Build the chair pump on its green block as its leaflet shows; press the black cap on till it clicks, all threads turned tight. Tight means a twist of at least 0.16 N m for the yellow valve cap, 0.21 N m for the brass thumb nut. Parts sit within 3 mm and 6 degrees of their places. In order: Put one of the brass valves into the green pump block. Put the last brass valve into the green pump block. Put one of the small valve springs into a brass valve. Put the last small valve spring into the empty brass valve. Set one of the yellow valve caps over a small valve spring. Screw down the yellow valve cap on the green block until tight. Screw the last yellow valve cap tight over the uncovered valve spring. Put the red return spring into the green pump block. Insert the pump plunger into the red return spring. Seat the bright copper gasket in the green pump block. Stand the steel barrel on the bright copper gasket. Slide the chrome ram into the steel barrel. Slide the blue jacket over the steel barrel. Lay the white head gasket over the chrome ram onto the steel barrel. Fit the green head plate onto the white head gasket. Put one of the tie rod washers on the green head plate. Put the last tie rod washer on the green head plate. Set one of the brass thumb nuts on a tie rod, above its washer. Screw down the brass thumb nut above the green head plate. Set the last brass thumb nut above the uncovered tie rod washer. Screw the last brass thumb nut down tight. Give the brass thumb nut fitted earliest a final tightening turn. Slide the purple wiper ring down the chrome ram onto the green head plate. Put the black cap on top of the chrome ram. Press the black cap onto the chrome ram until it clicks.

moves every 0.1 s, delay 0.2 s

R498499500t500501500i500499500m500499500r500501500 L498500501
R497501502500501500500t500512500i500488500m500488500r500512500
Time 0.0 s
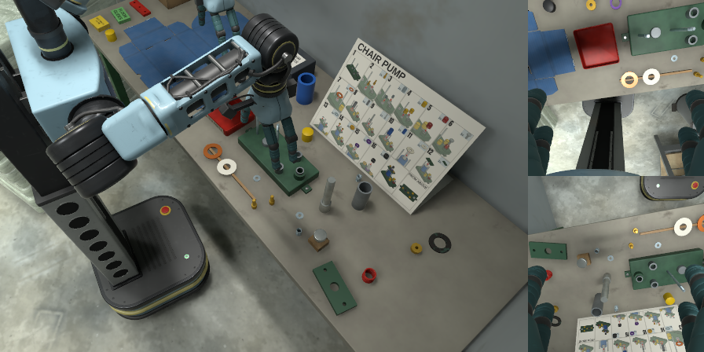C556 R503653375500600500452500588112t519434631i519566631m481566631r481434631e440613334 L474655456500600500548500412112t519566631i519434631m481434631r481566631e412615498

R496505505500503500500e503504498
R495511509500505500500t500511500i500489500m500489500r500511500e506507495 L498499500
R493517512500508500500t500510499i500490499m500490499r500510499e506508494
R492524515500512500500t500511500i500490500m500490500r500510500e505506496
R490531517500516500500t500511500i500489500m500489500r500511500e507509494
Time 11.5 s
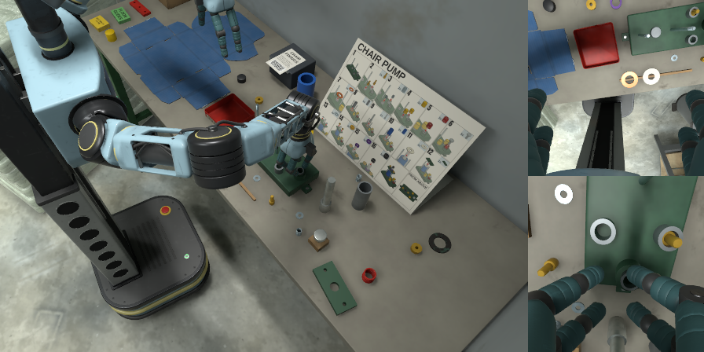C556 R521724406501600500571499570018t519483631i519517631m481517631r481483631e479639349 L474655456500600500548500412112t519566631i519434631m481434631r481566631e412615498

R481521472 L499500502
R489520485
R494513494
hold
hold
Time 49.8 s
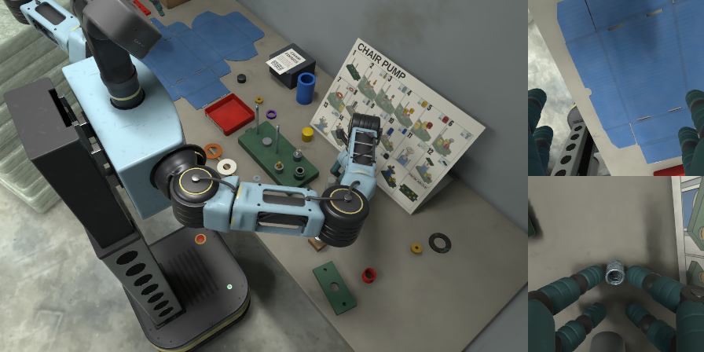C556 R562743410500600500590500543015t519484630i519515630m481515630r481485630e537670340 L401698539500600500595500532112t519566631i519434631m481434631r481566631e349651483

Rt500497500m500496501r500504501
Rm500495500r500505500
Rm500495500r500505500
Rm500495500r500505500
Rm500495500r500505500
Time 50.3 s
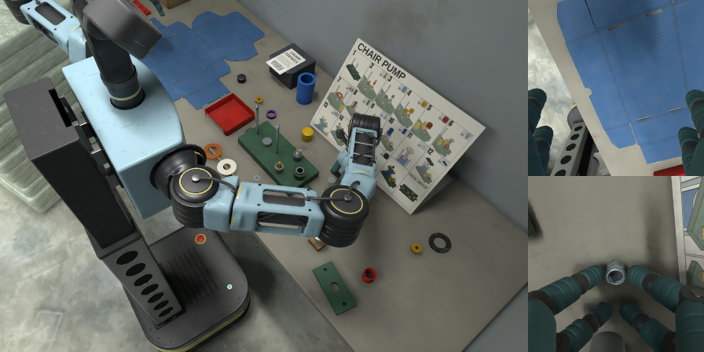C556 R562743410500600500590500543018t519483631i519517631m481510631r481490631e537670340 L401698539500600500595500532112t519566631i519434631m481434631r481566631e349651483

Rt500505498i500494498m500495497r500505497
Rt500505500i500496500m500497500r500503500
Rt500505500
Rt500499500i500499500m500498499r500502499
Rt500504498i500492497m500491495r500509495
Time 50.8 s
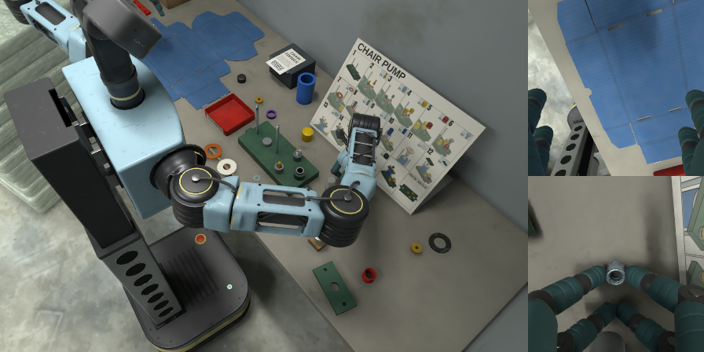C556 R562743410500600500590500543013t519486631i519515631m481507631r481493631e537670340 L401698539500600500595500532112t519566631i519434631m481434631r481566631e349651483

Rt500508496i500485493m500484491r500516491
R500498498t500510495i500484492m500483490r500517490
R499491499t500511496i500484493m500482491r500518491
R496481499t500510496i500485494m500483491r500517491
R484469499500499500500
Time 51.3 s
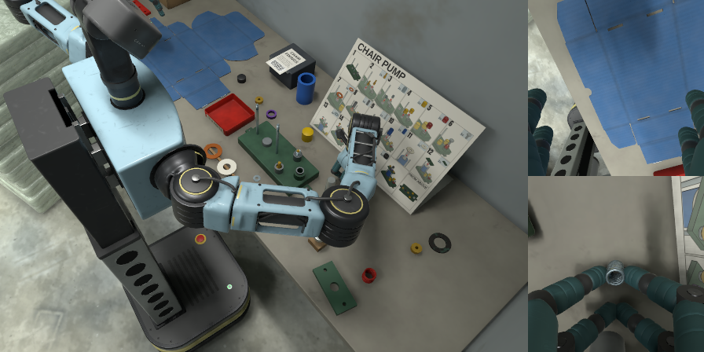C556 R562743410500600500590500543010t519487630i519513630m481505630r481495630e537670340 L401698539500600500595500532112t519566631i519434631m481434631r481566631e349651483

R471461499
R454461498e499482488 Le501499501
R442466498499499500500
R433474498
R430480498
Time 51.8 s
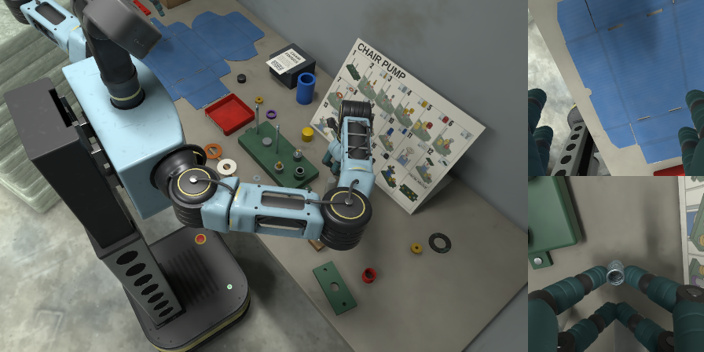C556 R550729410501600500590499544010t519487630i519513630m481505630r481495630e537664335 L401698539500600500595500532112t519566631i519434631m481434631r481566631e349651483

R431484498500499501500
R435487498
R443493498
R453498499e502498510
R469505499e501500511
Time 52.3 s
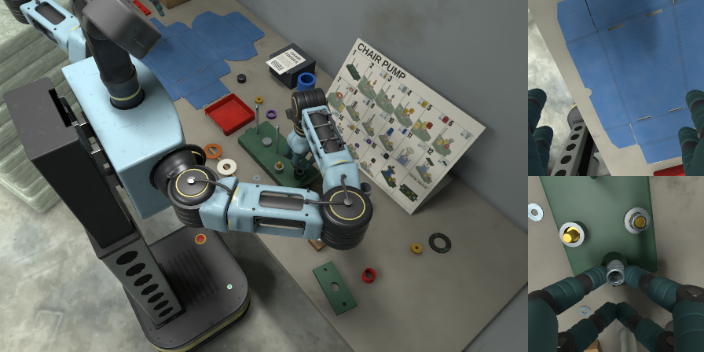C556 R525722410501600500589499545010t519487630i519513630m481505630r481495630e537662335 L401698539500600500595500532112t519566631i519434631m481434631r481566631e349651483

R482509499500499501500e501502506
R492508498e500503504
Re500501500
hold
R500500499
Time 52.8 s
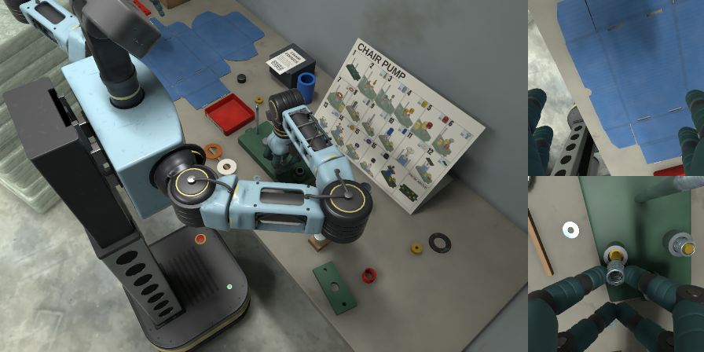C556 R514724410501600500589499546010t519487630i519513630m481505630r481495630e538663338 L401698540500600500595500532112t519566631i519434631m481434631r481566631e349650483

hold
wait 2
R500501499
R499502500
R499503500
R500503500
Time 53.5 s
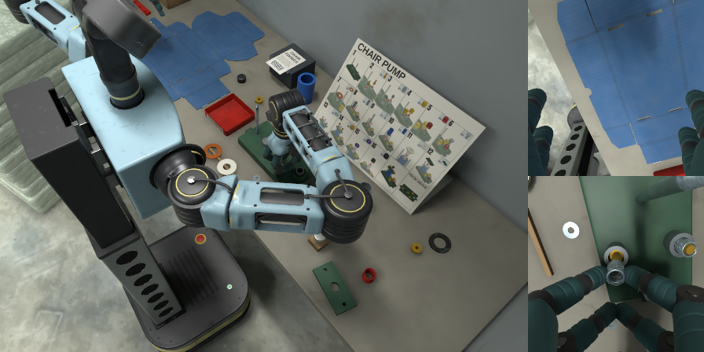C556 R514725410500600500589500546010t519487630i519513630m481505630r481495630e538662338 L401698539500600500595500532112t519566631i519434631m481434631r481566631e349650483

R500504499
R500505499
R500508499
R500511498
R500510498
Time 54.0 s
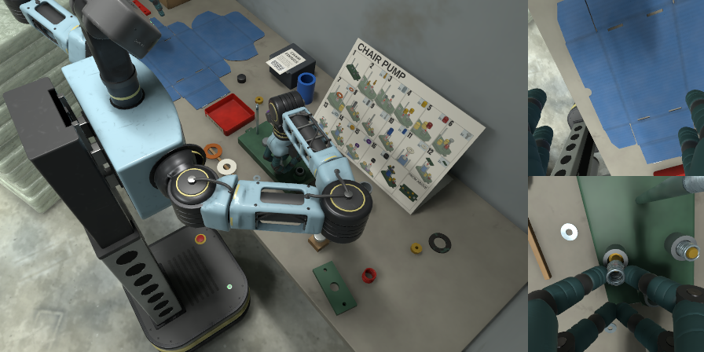C556 R514726411500600500589500546010t519487630i519513630m481505630r481495630e538663338 L401698539500600500595500532112t519566631i519434631m481434631r481566631e349650483

R500507498
hold
R499501499
hold
hold
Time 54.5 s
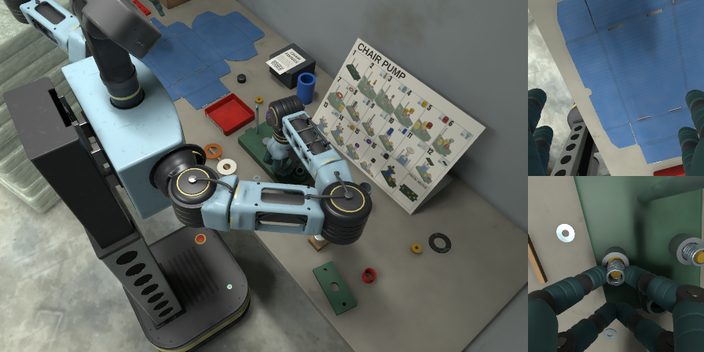C556 R514730411500600500589500546010t519487630i519513630m481505630r481495630e538665338 L401698539500600500595500532112t519566631i519434631m481434631r481566631e349650483

hold
R500500499
R500501499
hold
R500502499
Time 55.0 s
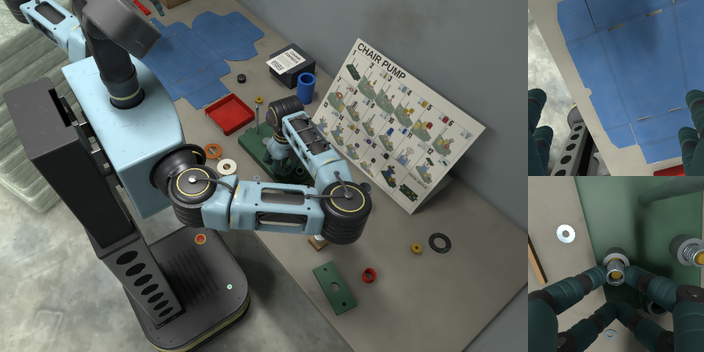C556 R514730411500600500589500546010t519487630i519513630m481505630r481495630e538665338 L401698539500600500595500532112t519566631i519434631m481434631r481566631e349650483

R500503499
R499504499
R499505498
hold
R500502498
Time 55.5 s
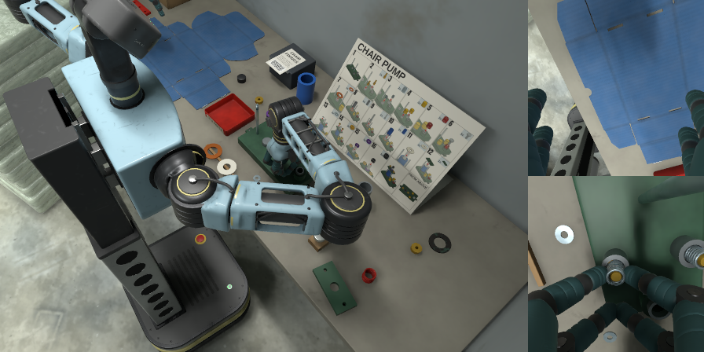C556 R514731411500600500589500546010t519487630i519513630m481505630r481495630e538665339 L401698539500600500595500532112t519566631i519434631m481434631r481566631e349650483

hold
R500500499
hold
hold
hold
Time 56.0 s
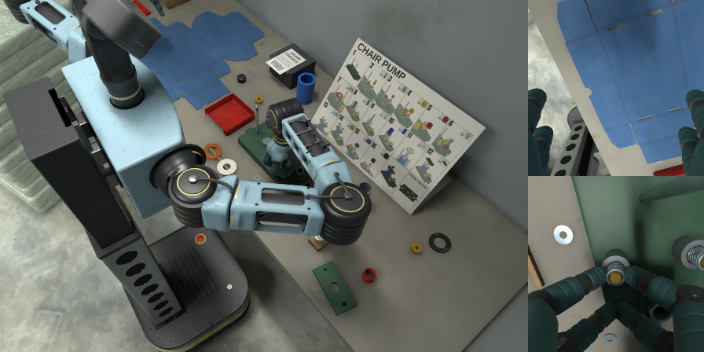C556 R514732411500600500589500546010t519487630i519513630m481505630r481495630e538666339 L401698539500600500595500532112t519566631i519434631m481434631r481566631e349650483

hold
Rt500506498i500490496m500489495r500511495
Rt500501500i500498499m500497499r500503499
Rt500498500i500502500m500502500r500498500
Rt500496500i500504500m500504500r500496500
Rt500494500i500506500m500508500r500492500
Rt500493500i500507500m500511500r500489500
Rt500498501i500503501m500510500r500490500
hold
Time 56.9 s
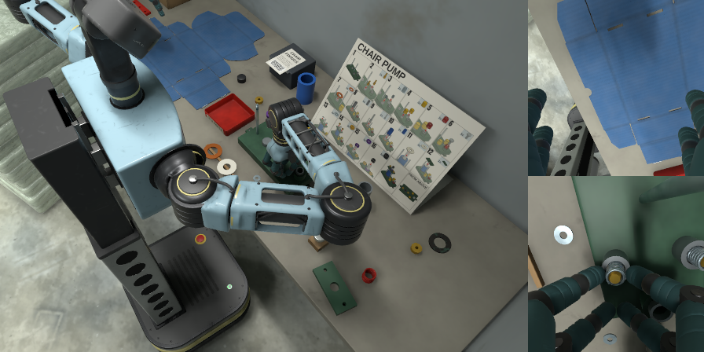C556 R514732411500600500589500546018t519483630i519517630m481509631r481491631e538666339 L401698539500600500595500532112t519566631i519434631m481434631r481566631e349650483

R500497499
R500488499
R503478501t500496500i500504500m500505500r500495500
R514471507500498500500
R528472515500496500500
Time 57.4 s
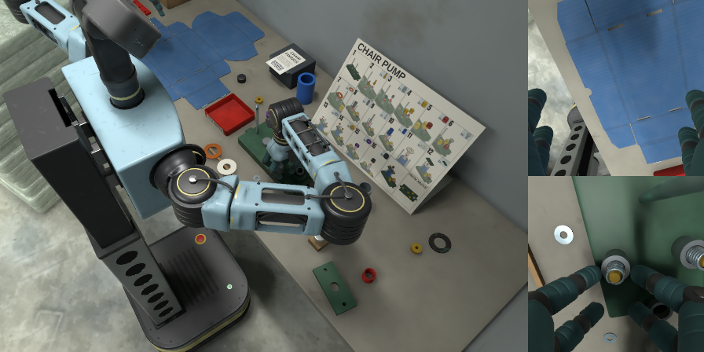C556 R514731411500600500589500546023t519481631i519520631m481519631r481481631e538665339 L401698539500600500595500532112t519566631i519434631m481434631r481566631e349650483

R543479528500494500500
R550487541500493500500e501493533
R547495555500491500500e499495550
R537502564500491500500
R521510569501491499500
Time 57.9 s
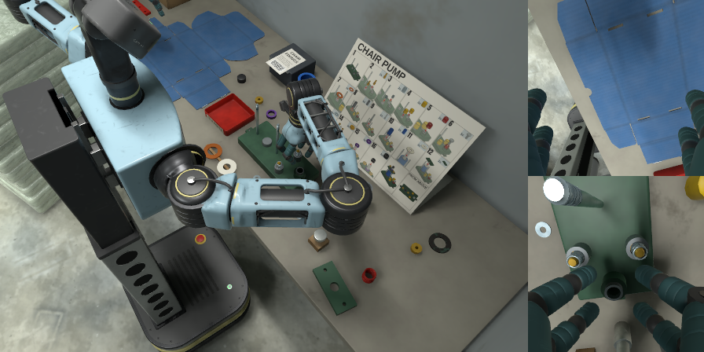C556 R526721419500600500586500551031t519477631i519524631m481523631r481477631e538662343 L401698539500600500595500532112t519566631i519434631m481434631r481566631e349650483

R509518567501491499500
R500526554502492498500
R497530539
R497529521502496499500
R499523510501498499500
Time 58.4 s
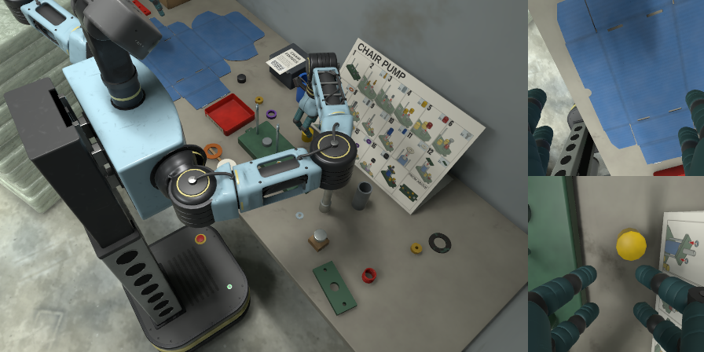C556 R536726445499600499579502561031t519476631i519524631m481524631r481476631e534664369 L401698540500600500595500532112t519566631i519434631m481434631r481566631e349651483

R499515502
hold
hold
hold
hold
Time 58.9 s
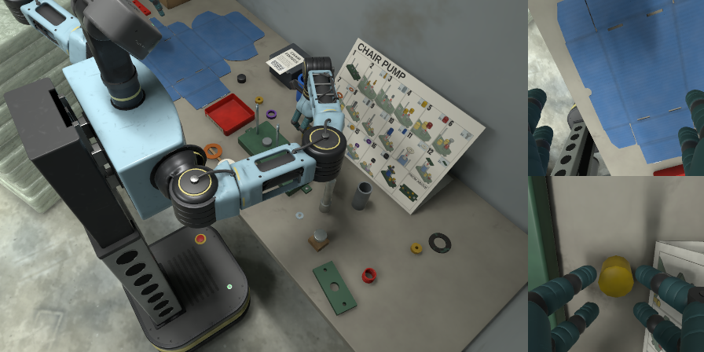C556 R535734451500600499577500564031t519476631i519524631m481524631r481476631e531669375 L401698539500600500595500532112t519566631i519434631m481434631r481566631e349651483

R500505499
R500511499t500504500i500496500m500496500r500504500
R500516499t500504499i500494499m500494499r500506499
R500516498501500500500t500505500i500496500m500496500r500504500
R500511498t500505500i500495500m500496500r500505500
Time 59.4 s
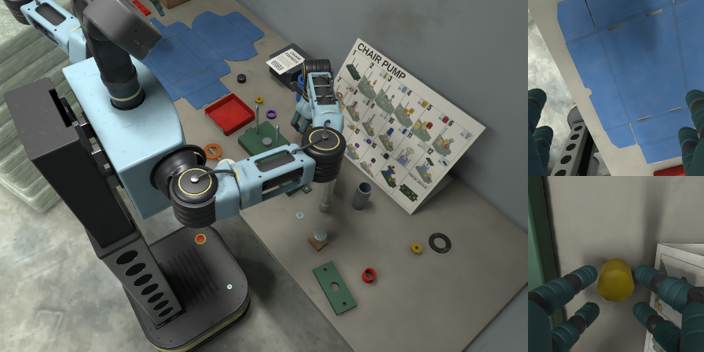C556 R535737451500600500577500564028t519478631i519523631m481522631r481478631e531670376 L401698539500600500595500532112t519566631i519434631m481434631r481566631e349651483

Ri500496500m500496500
Rt500505500i500496500m500496500r500504500
Rt500505500i500496500m500496500r500504500
Rt500501500i500501500m500499500r500505500
Rt500502499i500496499m500497499r500503499
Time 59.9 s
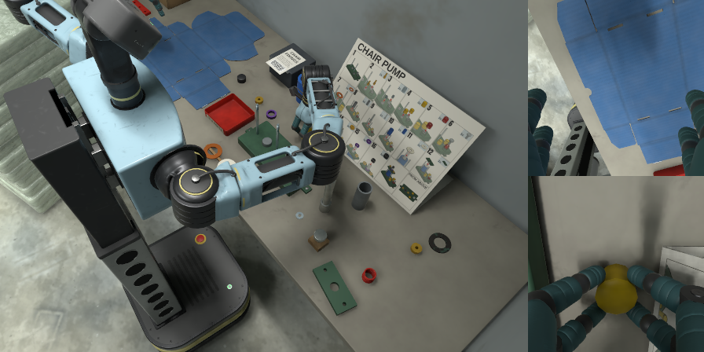C556 R535740451500600500577500564016t519484631i519517631m481517631r481483631e531672375 L401698539500600500595500532112t519566631i519434631m481434631r481566631e349651483

Rt500507497i500488496m500488496r500510496
Rt500512495i500480492m500481492r500516492
Rt500509496i500485494m500485494r500513494
R499498499500499500500m500487495 L498500499t500494500i500506500m500506500r500494500
R499490499500496500500i500487495r500512495e500491500 L492503504t500488500i500512500m500512500r500488500
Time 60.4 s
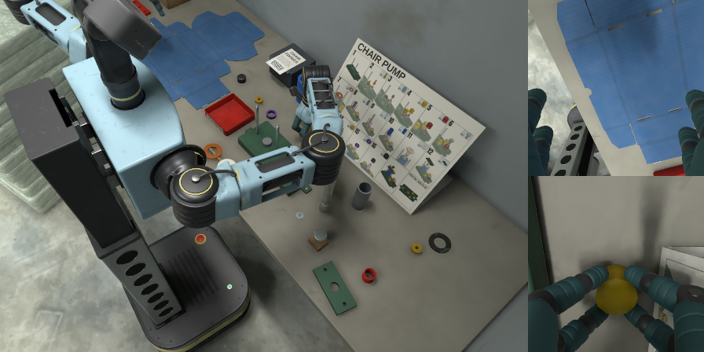C556 R535740451500600500577500564011t519487630i519514631m481514630r481486630e531672375 L401698540500600500595500532112t519566631i519434631m481434631r481566631e349651483

R499480497500490500500 L483508510t500488500i500512500m500512500r500488500
R497468490500477500500 L469517520t500489500i500511500m500511500r500489500
R494461482500464500500 L457525529t500489500i500511500m500511500r500489500
R489460472500452500500i500486494m500487494r500513495 L449531535501501500500t500489500i500511500m500511500r500489500
R487464462500446500500t500510496i500484493m500484493r500515493 L444534538t500489500i500511500m500511500r500489500
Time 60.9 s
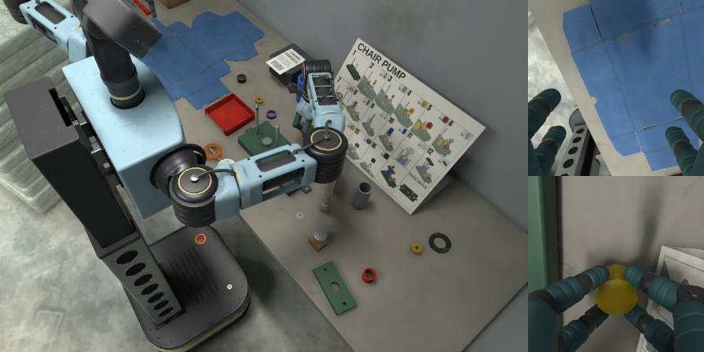C556 R534732449500600500562499579011t519487630i519514631m481514630r481486630e533667372 L393703545500600499595500532085t519550631i519449631m481449631r481552631e349650483

R484472456499444500500t500511496i500482492m500482492r500517493e512485460 L442535539t500489500i500511500m500511500r500489500e507511513
R484478454499447501500t499512495i500481491r500518491e510489458 L441535539501501501500t500489500i500511500m500511500r500489500
R484486456499454501500e507492462 L443537538t500489500i500511500m500511500r500489500
R486492461499463501500e504495469 L447538536t500488500i500512500m500512500r500488500
R490501472499475500500 L456538530t500495500i500512500m500512500r500488500
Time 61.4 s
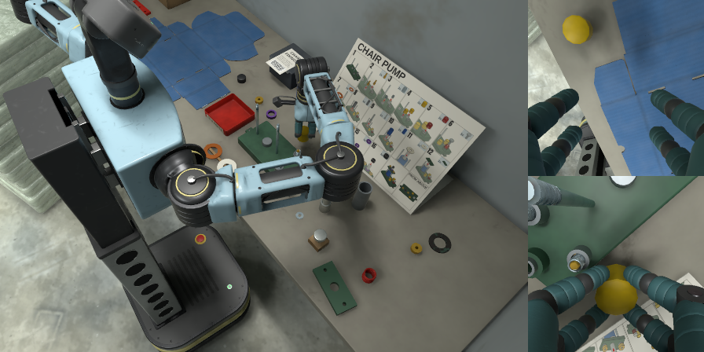C556 R529721435501600501499499600010t519487630i519514630m481513630r481487630e537662360 L372716560501600499595499531056t519535631i519463632m481463631r481537631e351653486

R494507483499485500500 L466536523t500494500i500505500m500505500r500495500
R497507492499493501500 L479530514i500505500m500505500r500494500
R499505496t500509496i500484493m500485493r500514494 L489523507t500494498i500506498m500506498r500494498
Rt500507498i500487495m500488495r500511496 L496514502t500499499i500502499m500502499r500498499
Li500501500m500501500r500499500
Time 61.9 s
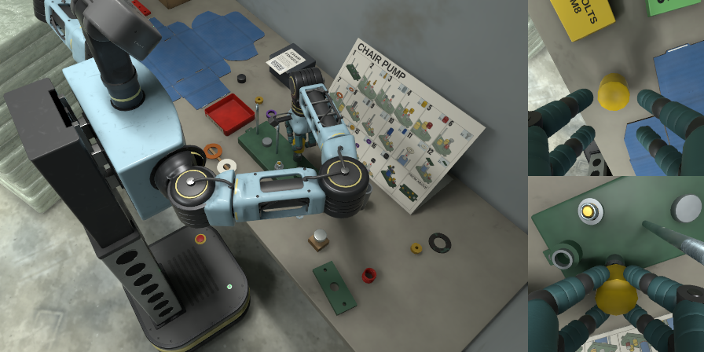C556 R526722426500600500470500595010t519487630i519514630m481514630r481487630e538661350 L357731571501600499595500531035t519525631i519474632m481474632r481526632e359660496

Lt500501501
Rt499508497i500488495r500512495
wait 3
R500501498
R500502498
R500503498
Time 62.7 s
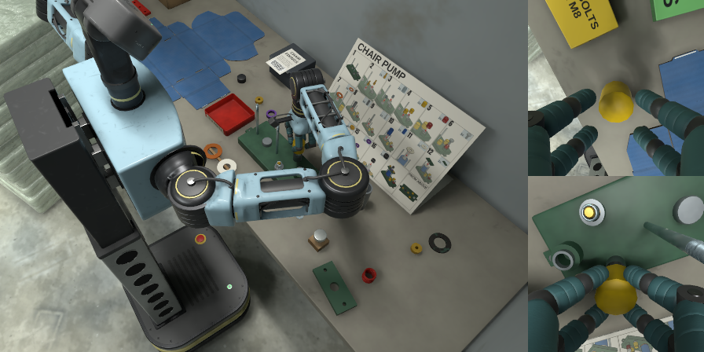C556 R526722426500600500469500595011t519487631i519514630m481514630r481486630e538662350 L356734572500600500595500531032t519524631i519476631m481476631r481524631e360661497

R500503499
R500504499
R500507499
R500511499
R499513499
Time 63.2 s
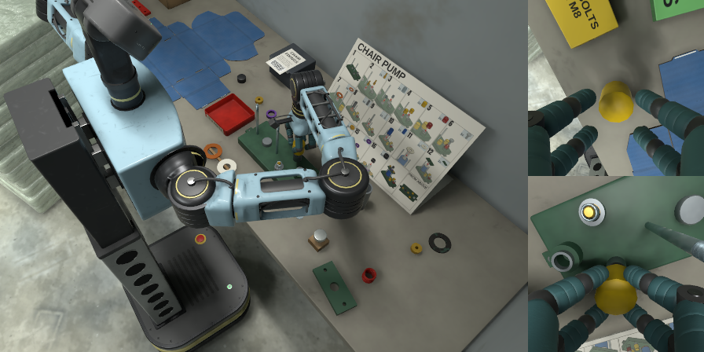C556 R526723426500600500469500595011t519487631i519514630m481514630r481486630e538662350 L356734572500600500595500531032t519524631i519476631m481476631r481524631e360661497

R499513499
R499509498
R500504498
hold
hold
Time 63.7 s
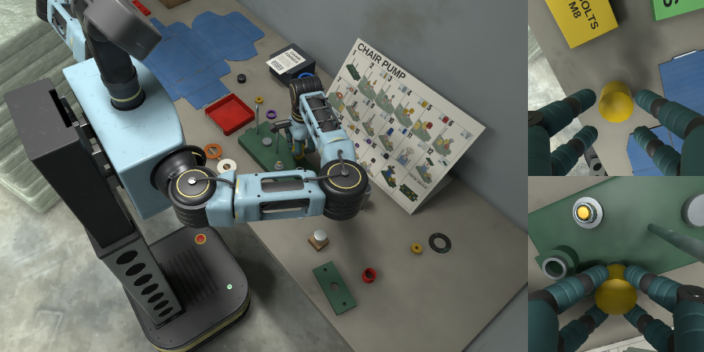C556 R526728426500600500469500595011t519487631i519514630m481514630r481486630e538664350 L356734572500600500595500531032t519524631i519476631m481476631r481524631e360661497

R500500499500517500500
R500500499500535500500
R500500499500549500500e500500502
R500500499500550500500t500506498i501490496m501491496r501509496
R500500499500537500500t500502499i500497499m500497499r500503499
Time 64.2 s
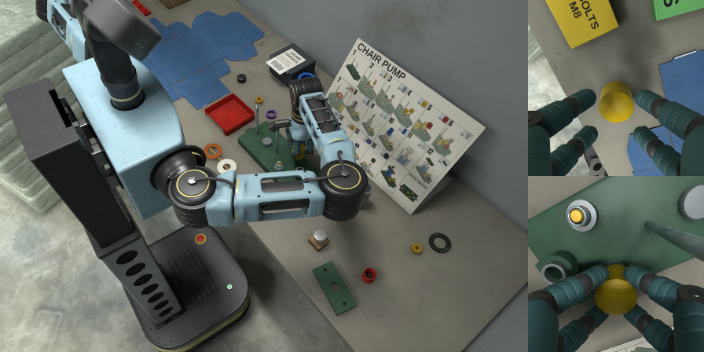C556 R526728426500600500484500599011t519487631i519514630m481514630r481486630e538665350 L356734572500600500595500531032t519524631i519476631m481476631r481524631e360661497

Rt500499500i500501500m500501500r500499500
Rt500497500i500503500m500503500r500497500
Rt500495500i500505500m500505500r500495500
Rt500492500i500508500m500508500r500492500
Rt499492500i500508500r500492500
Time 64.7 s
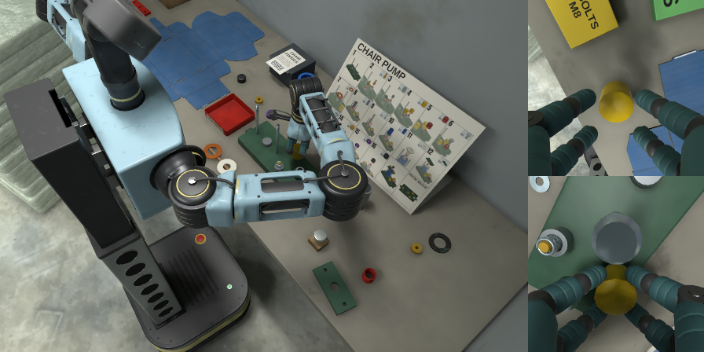C556 R526728426500600500531500595016t519484631i519516631m481516630r481484630e538665350 L356734572500600500595500531032t519524631i519476631m481476631r481524631e360661497

R499500498t500496500i500504500m500504500r500496500
R498500497
R495501490t500501500
R493502484
R506502486500500499500
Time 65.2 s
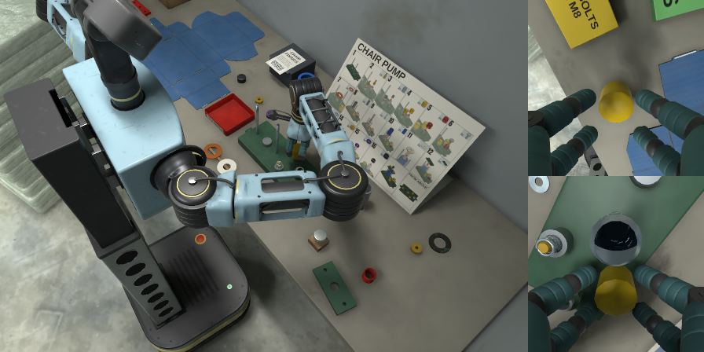C556 R526729426500600500531500595030t519477631i519523631m481522630r481477631e538665350 L356734572500600500595500531032t519524631i519476631m481476631r481524631e360661497

R521502492m500498500
R533502489i500496500m500495500
R537502485500501500500
R530501499i500489499m500499500
R516499519i500488498e500496523
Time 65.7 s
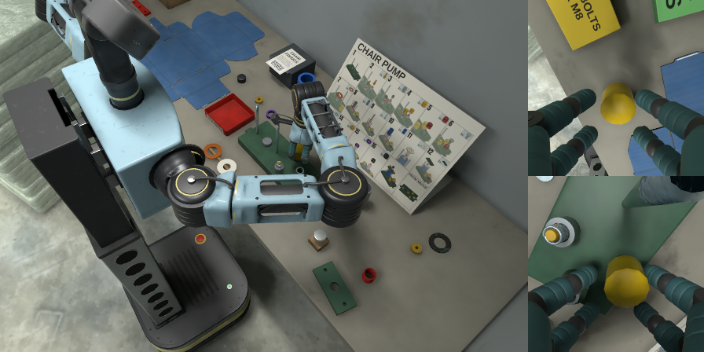C556 R529729423500600500530500595037t519477631i519531632m481523631r481477631e538665346 L356734572500600500595500531032t519524631i519476631m481476631r481524631e360661497

R493498524i500496499e500496528
R474499516i500501500
R465500511
R462500512
R471500498t501509499
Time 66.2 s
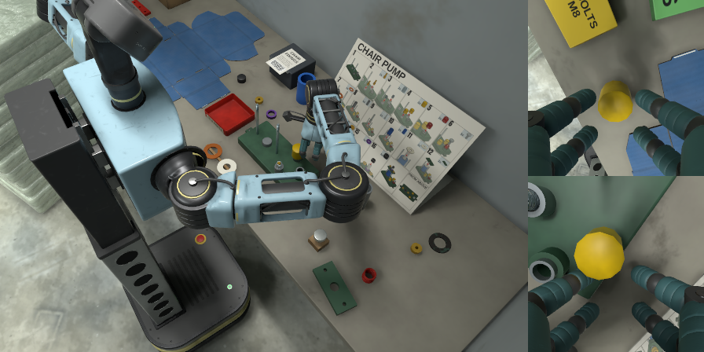C556 R535729426500600499531500595032t517473632i519521631m481522631r481477631e538665350 L357734572500600500595500531032t519524631i519476631m481476631r481524631e360662497

R485500479t501509499r500501501
R505500475t500503500i500498500m500498500r500503500
R523500482t500499500i500501500m500501500
R533500485t500498500i500501500m500497500
R537500485i500494499m500499500
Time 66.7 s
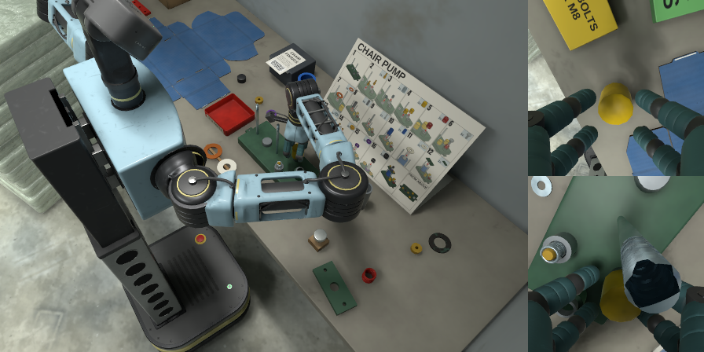C556 R525729424501600500531499595027t519479631i519522631m481525631r481477631e538665348 L356734572500600500595500531032t519524631i519476631m481476631r481524631e360662497

R529501500i500490498
R516500519i500489498e500497524
R493499523i500496499
R475499515i500499500
R465499511i500501501
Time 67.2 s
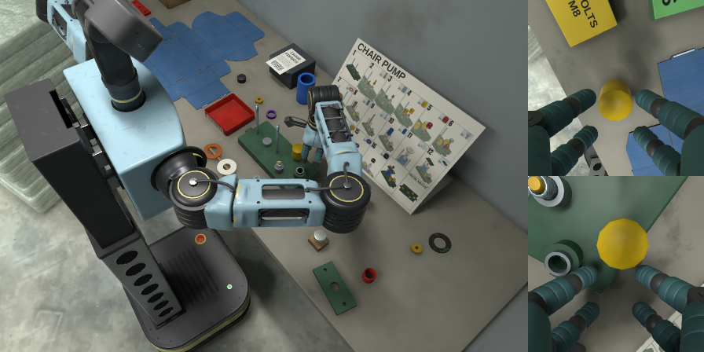C556 R537730422500600500531500595029t519477631i519523631m481522631r481477631e538666346 L357734571500600500595500531032t519524631i519476631m481476631r481524631e360662497

R462499512
R471500498t501509499
R484500479t501509499
R504500475t500503500
R523500482r500502500
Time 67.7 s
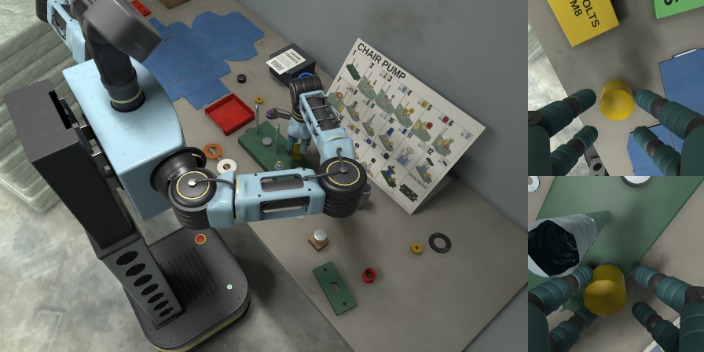C556 R525729427501600500531500595029t519477631i519522631m481522631r481475631e538665351 L356734572500600500595500531032t519524631i519476631m481476631r481524631e360662497

R534500485t500498500
R538501485
R529501500t500499500i500490498
R515500519i500489497e500497524
R493499523i500496499
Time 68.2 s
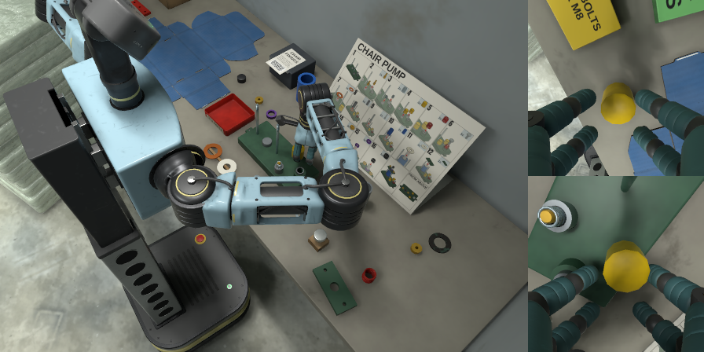C556 R533729421500600500531500595036t519478631i519530633m481523631r481477631e538665344 L356734572500600500595500531032t519524631i519476631m481476631r481524631e359662497

R475499515i500499500
R465499511i500502501
R462499512
R471500498t501509499i500501500
R485500479t501509498
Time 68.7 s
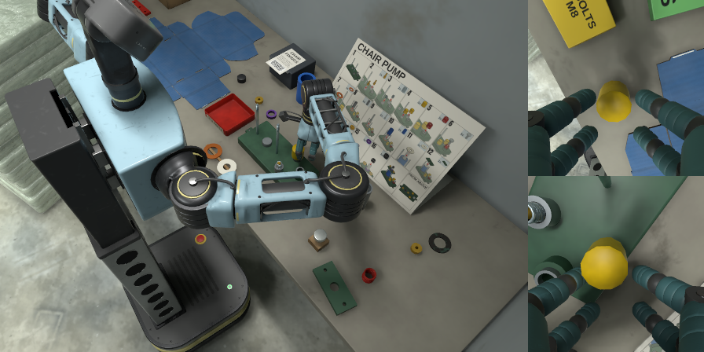C556 R531729426500600500531500595035t518470632i519521631m481523631r481478631e538665350 L357734571500600500595500531032t519524631i519476631m481476631r481524631e360662497

R504500475t500503499
R523500482t500499500
R533500486
R537500485i500494499
R529501500i500490498
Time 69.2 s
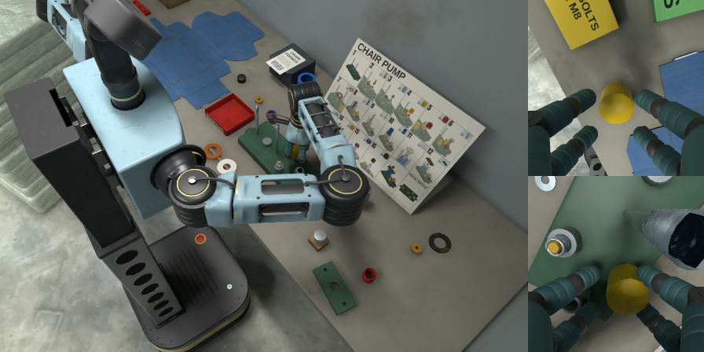C556 R528729423500600501530499595035t519478631i519530632m481524631r481477631e538665346 L356734572500600500595500531032t519524631i519476631m481476631r481524631e359661497

R516500519i500489498e500497523
R494499523i500496499
R475499515i500500501
R465499510i500502501
R461499512t501505499
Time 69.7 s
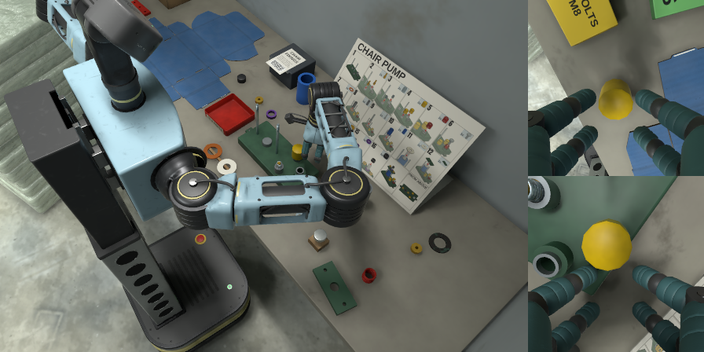C556 R536729425500600500531500595027t519477631i519521630m481523631r481477631e538665349 L356734571500600500595500531032t519524631i519476631m481476631r481524631e360662497

R470500498t501509499
R484500480t501509499
R505500476t500503500
R524500482t500499500
R534500485
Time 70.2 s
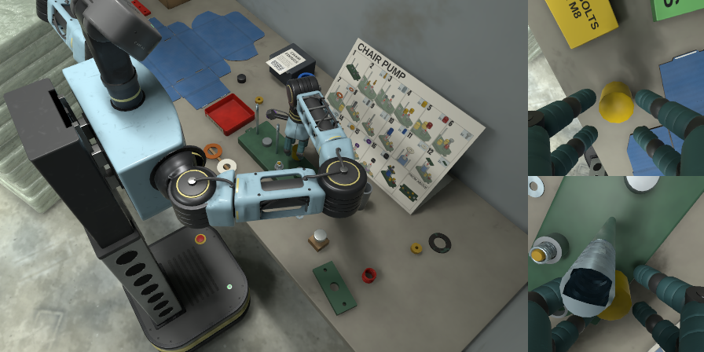C556 R524729425501600500531500595027t519479631i519522631m481525632r481476631e538665348 L356735572500600500595500531032t519524631i519476631m481476631r481524631e360662497

R537500484i500494499
R528501500i500490498
R515500519i500489498e500497523
R493499524i500496499
R475499515i500500499
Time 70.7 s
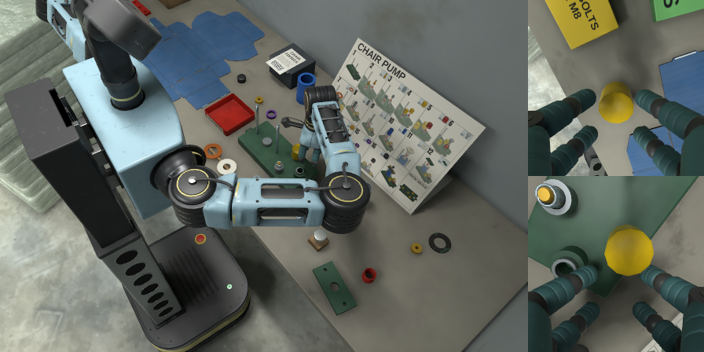C556 R535729420500600500531500595031t519477631i519525632m481523631r481477631e538665344 L356734572500600500595500531032t519524631i519476631m481476631r481524631e360661497

R465499510i500502500
R462499513t501505499
R475499507t501509499
R491499495t501509499
R499499489t501506499
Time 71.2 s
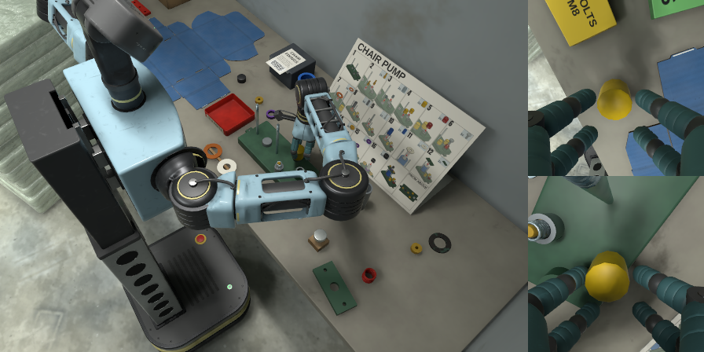C556 R527729428500600500530500595033t518473632i519522631m481523631r481477631e538665353 L356734571500600500595500531032t519524631i519476631m481476631r481524631e360662497

Rt500500499r500506499
R500499494t500498500r500503499
Rr500501500
R500500498
L500499499
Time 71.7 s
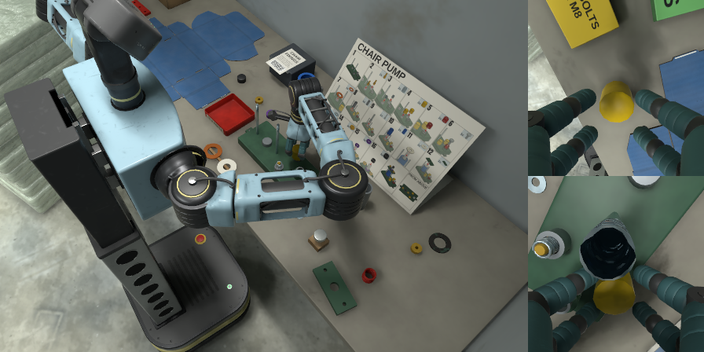C556 R526729426500600500531500595028t519478631i519522631m481523631r481478631e538665350 L356734571500600500595500531032t519524631i519476631m481476631r481524631e360661497

hold
R499500497
R495500490
R493500484
R505500486
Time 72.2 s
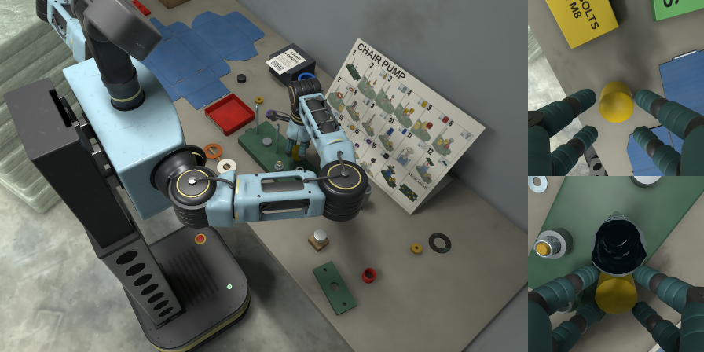C556 R526729425500600500531500595028t519478631i519522631m481523631r481478631e538665350 L356734572500600500595500531032t519524631i519476631m481476631r481524631e360661497

R521500492
R533500489i500497500m500495499
R537501485i500492499
R529501499i500489499e501497503
R516500519i500488498
